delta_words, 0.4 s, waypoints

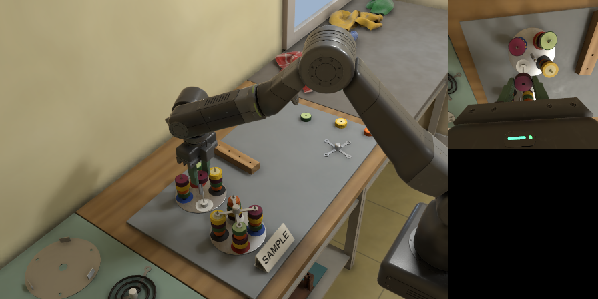R -119 855 942, 0 100 0, 60 0 80, 38. Base. Camera 983, -4 63 77, 100 6 0

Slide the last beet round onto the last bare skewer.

R down 36 near 1 tipaway 0 close 8 B500500500
